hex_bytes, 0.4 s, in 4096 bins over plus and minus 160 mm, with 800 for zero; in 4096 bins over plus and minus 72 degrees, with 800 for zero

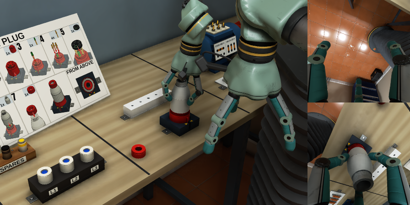R 93 623 1041, -12 99 1, -72 -9 69, 53, tips 0 -34 146, 31 17 146, -29 17 146. L 169 424 589, 0 100 0, -7 0 100, 142, tips 0 82 147, 71 -41 147, -71 -41 147. Camera 729, 1 53 85, 100 -2 0

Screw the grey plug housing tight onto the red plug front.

8077FA7F97AF79DC0BBBF8008008007F37FE80080C7FC7FE8008008007FD800800000800800800800800800800800800
